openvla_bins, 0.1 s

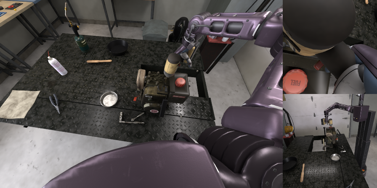R 215 -153 550, 40 70 59, -70 -19 69, 36, tips 13 -7 102, 19 61 102, 4 22 63, -8 22 63, -15 27 69. Base. Head -12 60. Camera 809, 0 -49 -87

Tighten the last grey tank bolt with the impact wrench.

128 129 129 128 128 128 114 128 128 128 128 128 128 128 128 128 128 128 128 128 128 128 128 128 128 128 128
